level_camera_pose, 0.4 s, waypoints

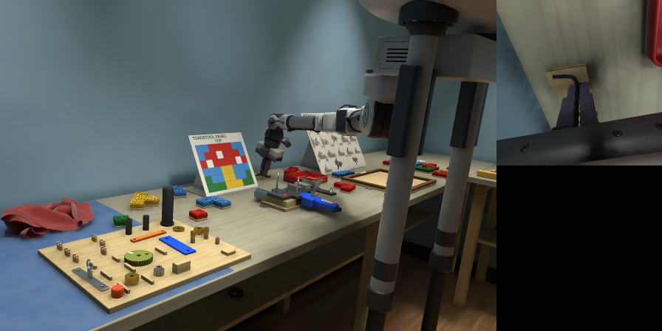R 91 373 1672, -17 97 16, 72 23 -65, 4. Base. Camera 397, 1 20 98, 100 -7 0
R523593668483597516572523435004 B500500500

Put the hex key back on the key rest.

R523594668484598515572522434019
